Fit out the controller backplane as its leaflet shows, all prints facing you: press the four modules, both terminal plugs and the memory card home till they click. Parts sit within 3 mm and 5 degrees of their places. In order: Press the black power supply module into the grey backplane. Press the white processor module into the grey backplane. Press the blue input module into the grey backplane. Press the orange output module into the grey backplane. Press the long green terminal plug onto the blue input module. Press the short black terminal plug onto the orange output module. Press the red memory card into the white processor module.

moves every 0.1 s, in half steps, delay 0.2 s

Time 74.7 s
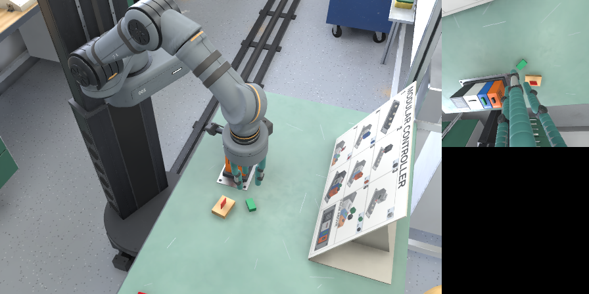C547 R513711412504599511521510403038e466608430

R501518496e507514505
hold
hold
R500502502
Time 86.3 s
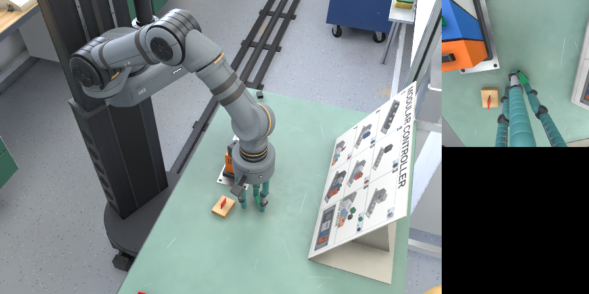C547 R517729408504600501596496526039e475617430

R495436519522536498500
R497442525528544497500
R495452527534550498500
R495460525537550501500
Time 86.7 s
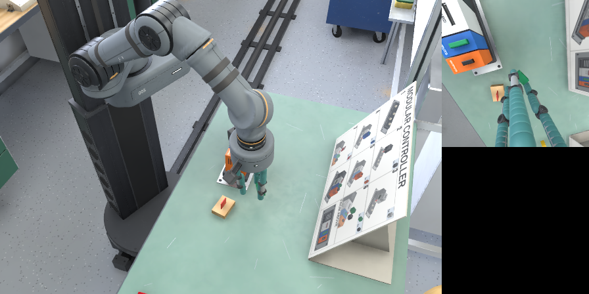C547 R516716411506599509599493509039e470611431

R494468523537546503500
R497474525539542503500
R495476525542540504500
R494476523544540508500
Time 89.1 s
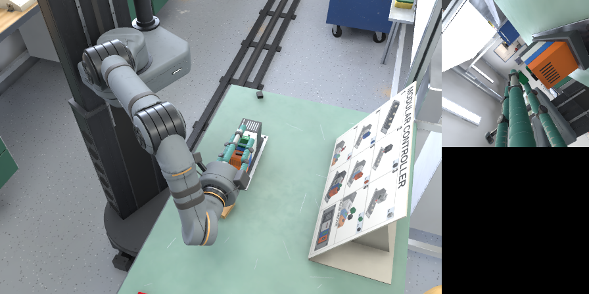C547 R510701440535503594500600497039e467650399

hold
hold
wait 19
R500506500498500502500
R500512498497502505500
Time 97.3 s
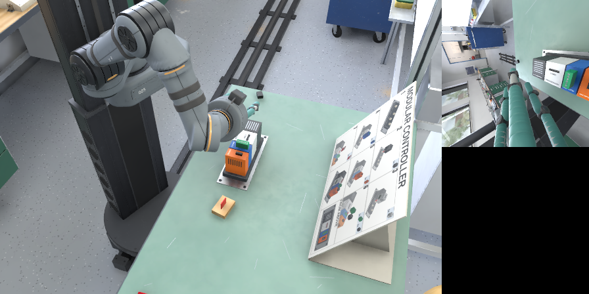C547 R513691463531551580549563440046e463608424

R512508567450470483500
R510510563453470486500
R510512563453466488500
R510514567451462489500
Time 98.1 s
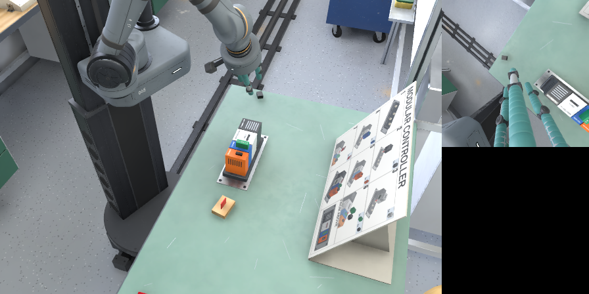C547 R518696493516591538588504453046e462589461

R516536574463452499500
R514544575466452502500
R512556567470456504500
R512564555478462502500
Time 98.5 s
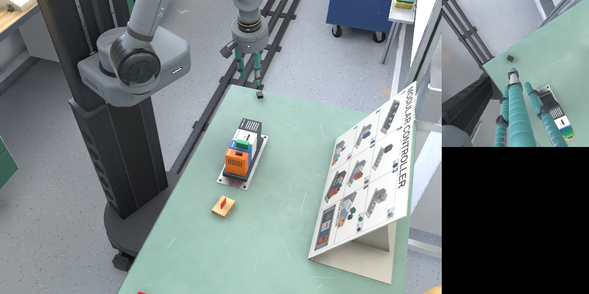C547 R522703509508599514599494489046e474590477

R506554533488476502500
R501536516494488501500
R501518504
hold
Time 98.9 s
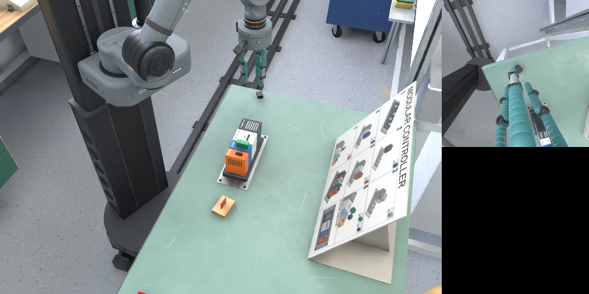C547 R524715520503600501599497514046e488597495

R500500498
hold
hold
hold
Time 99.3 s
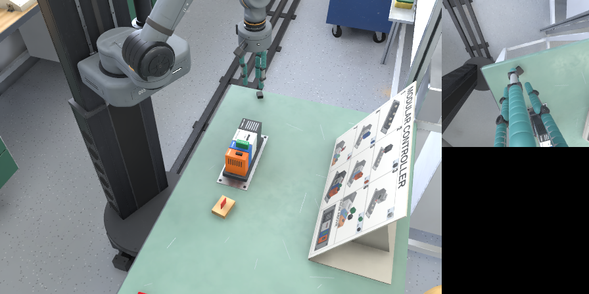C547 R524716520503600500599497515046e489599496

R502510498
R503522495
R505534495
R504542497
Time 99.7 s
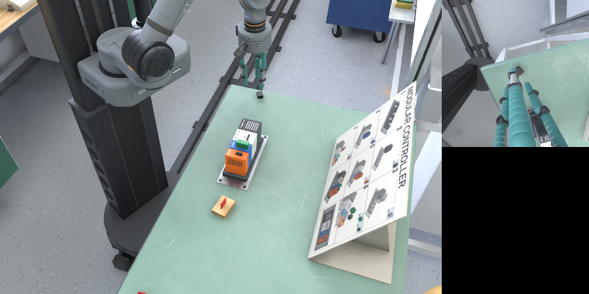C547 R524718519503600500599497515046e490599496

R502544500
R502538500
R502526500
R500514500500500500460
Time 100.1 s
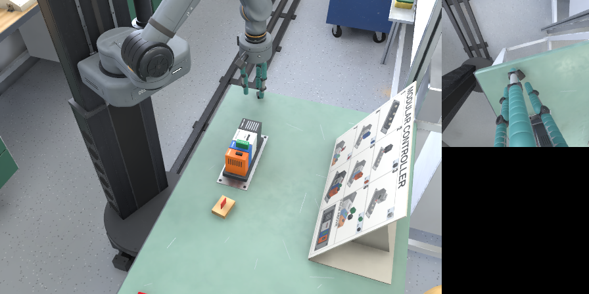C547 R525727519503600500599497515046e494604499

R500506500500500500460
R500504502500500498460
R500502500500500498460
hold
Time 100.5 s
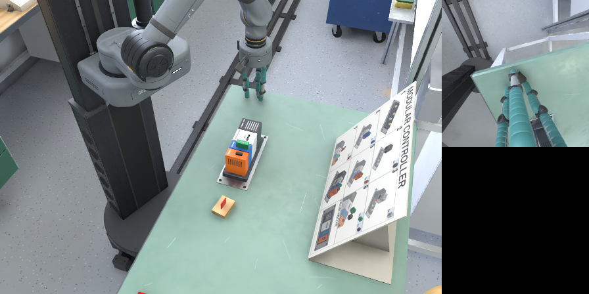C547 R525730519503600500599497515036e496607500

hold
hold
hold
hold
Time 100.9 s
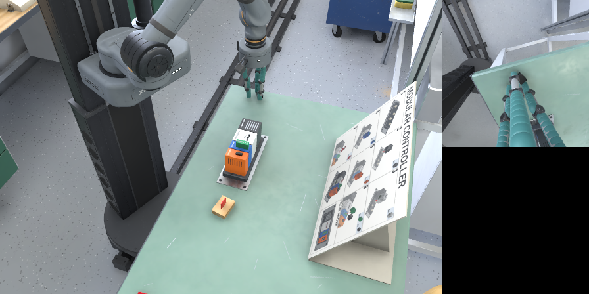C547 R525730519504600500599496515028e496607500

hold
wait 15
R500494500
R500484500502502500500
R499462494502504500500
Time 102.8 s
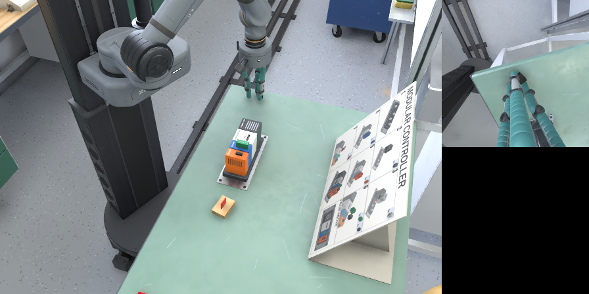C547 R525730519504600500599496515028e496607500

R497442486504508499500
R493430471510520500500
R490426457518530499500
R487428441526540497500
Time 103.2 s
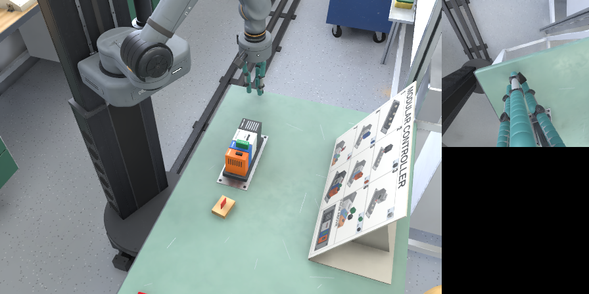C547 R525722518505600502599495512028e491601496

R485436430532546498500
R484448428537548501500
R486456427541548503500
R487464429543546504500
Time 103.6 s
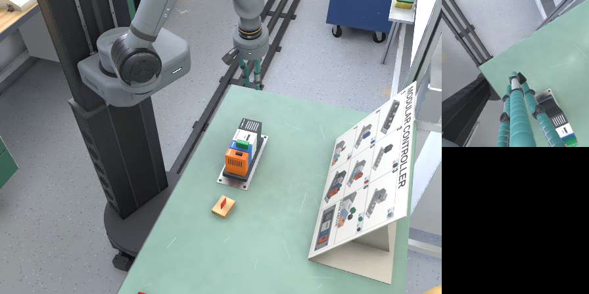C547 R522706505510598518598493482028e477591477

R489468431546544506500
R489472431549542509500
R491474430549538511500
R490478435549534511500
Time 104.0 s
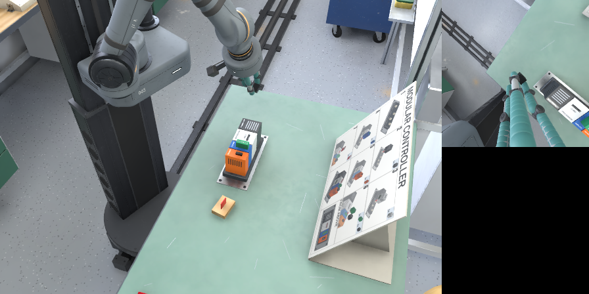C547 R518698490518588543585508448028e464590459

R488482437547532514500
R488486435550530517500
R488488433553528521500
R487490431553524523500
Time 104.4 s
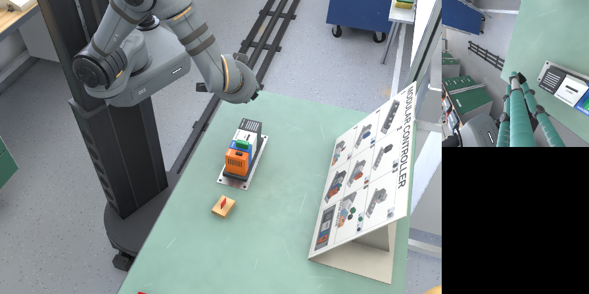C547 R516693475527570567567536435028e462596443

R485492432552522527500
R483496430553518531500
R483502428553516533500
R484510428551514533500
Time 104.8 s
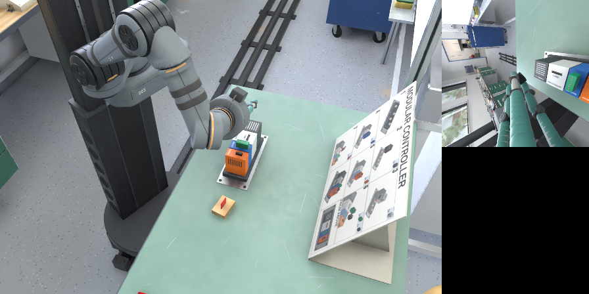C547 R513690460533544584546570445028e464609422

R483516430547510536500
R484524436543506535500
R488532445536504530500
R490542459527502524500
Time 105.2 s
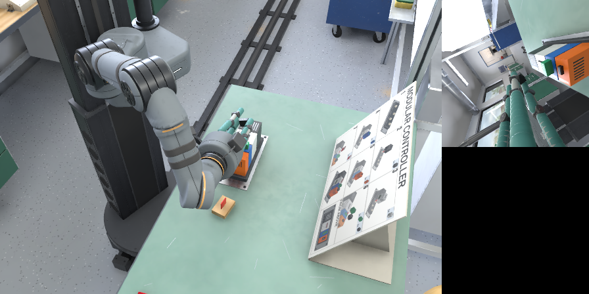C547 R509690444535518592520594474028e464630405

R493546473518500519500
R495540487510500512500
R497528494503500507500
R498516500501498504500
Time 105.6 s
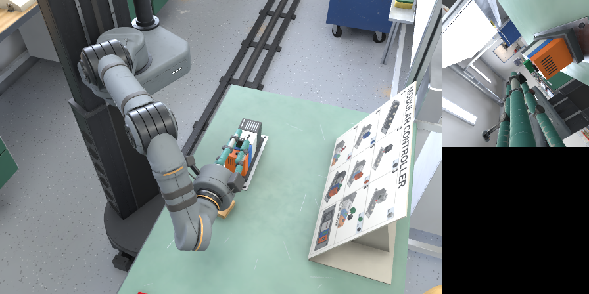C547 R507698433535504593503600495028e463650397

hold
hold
R500500502
hold
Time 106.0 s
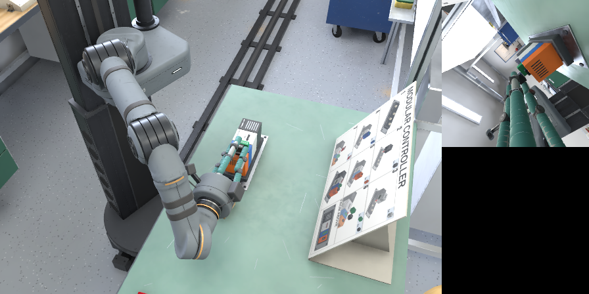C547 R507702432535503594500600497028e463655397

hold
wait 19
R500506500498500502500
R502512500
R502512500498500500500
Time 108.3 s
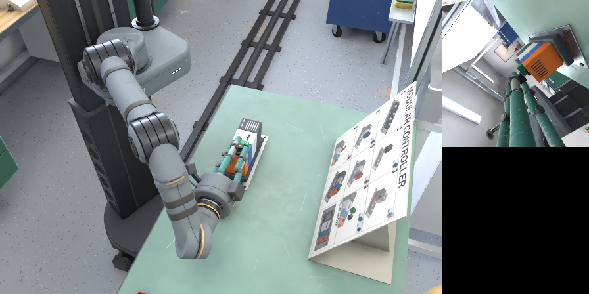C547 R507702433535503594500600497028e463655397

R500508500498500500500
R500508500
R500508500
R500510500
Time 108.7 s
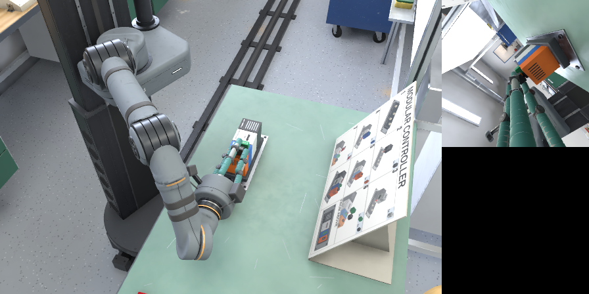C547 R507704432535504594499600496028e464656397

R500514500498500500500
R500514500496500501500
R500518500494500501500
hold
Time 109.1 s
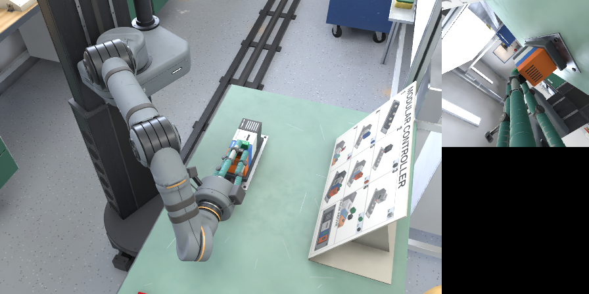C547 R507706433535504594498600496028e464658397

hold
R502506500496498501500
R502498498500500500500
hold
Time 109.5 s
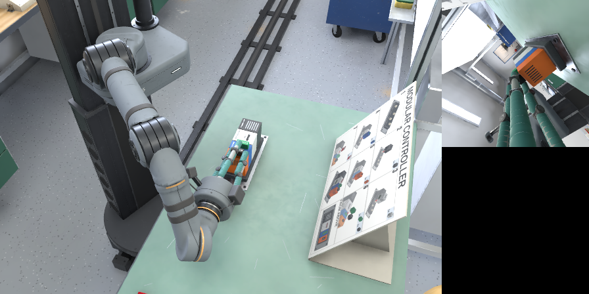C547 R507706433535504594499600496028e464658397

R502496500500500500500
hold
hold
hold
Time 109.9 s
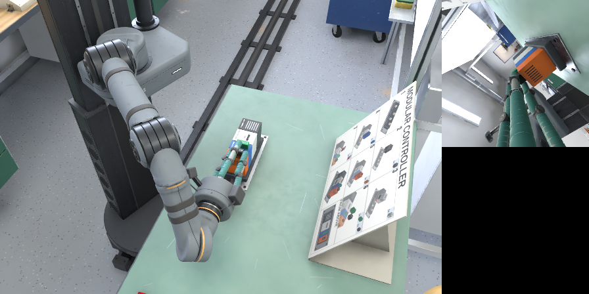C547 R507706433535504594499600496028e464658397

hold
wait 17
R502496498500500500516
hold
R500500500
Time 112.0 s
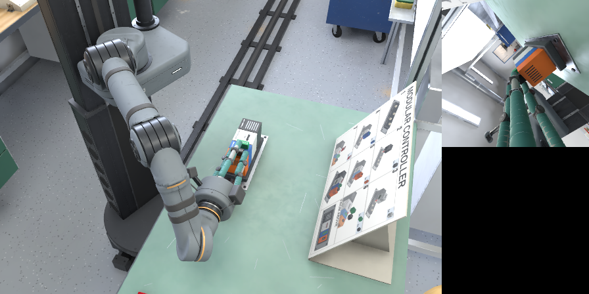C547 R507706433535505594498600496028e464658397

hold
hold
hold
R496496491
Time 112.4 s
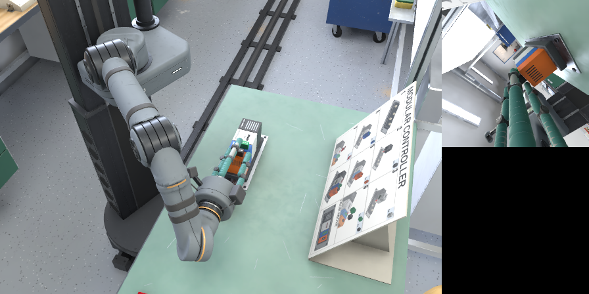C547 R507706432535505594499600496044e464657397

R492490479499500504500
R488488470497502515500
R488488466495506525500
R490492469489510539500
